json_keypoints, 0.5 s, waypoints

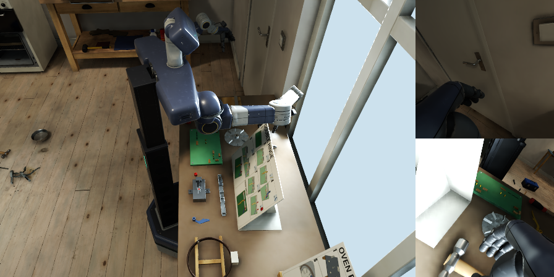R 479 -115 945, -1 -17 -99, -93 35 -5, 34, tips 15 22 125, 21 71 126, 4 72 125, -12 72 122, -27 74 109. L 486 420 1171, 28 -21 -93, -82 -56 -12, 96, tips 15 12 123, 21 -106 124, 4 -106 125, -13 -107 122, -28 -104 102. Base. Camera -250 -991 2077, 27 62 -74, 92 -39 0
{"right": {"points": [480.5, -94.9, 1063.3, 504.6, -124.4, 946.3, 453.7, -105.3, 943.7], "thumb": [15.1, 22.1, 124.8], "index": [21.0, 71.5, 125.5], "middle": [3.7, 71.5, 125.0], "ring": [-12.5, 72.3, 121.7], "little": [-27.2, 74.1, 108.8]}, "left": {"points": [452.3, 446.1, 1283.1, 439.0, 387.8, 1164.0, 533.8, 453.2, 1177.9], "thumb": [15.0, 12.0, 123.1], "index": [21.1, -105.6, 124.2], "middle": [4.0, -106.2, 125.3], "ring": [-12.6, -106.9, 121.5], "little": [-28.2, -104.4, 102.2]}, "base": [0.0, 0.0, 0.000]}

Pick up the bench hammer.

{"right": {"points": [481.6, -95.6, 991.7, 505.3, -125.5, 874.7, 454.9, -105.4, 871.9], "index": [21.0, 71.1, 125.3], "middle": [3.7, 71.6, 125.0], "ring": [-12.7, 72.5, 122.0], "little": [-27.1, 74.2, 108.8]}, "left": {"points": [452.5, 446.1, 1282.9, 439.3, 387.9, 1163.8, 534.1, 453.3, 1177.8]}, "base": [0.1, 0.0, 0.000]}
